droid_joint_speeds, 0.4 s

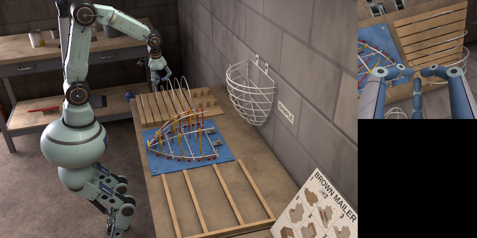R joints -9 2 116 8 49 -42, 392 97 1050, 7 14 -99, 69 71 15, 15, tips 0 -16 133, 13 8 133, -13 8 133. Torso joints 268. Base. Camera 200 -1620 1871, 13 84 -53, 98 -20 -7

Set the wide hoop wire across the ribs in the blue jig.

[0.00, 0.00, 0.00, 0.00, 0.00, 0.00, 0.89, 0.000, 0.000, 0.000, 0.000, 0.000, 0.000, 0.000, 0.000, 0.000, 0.000, 0.031, 0.119, 0.000]
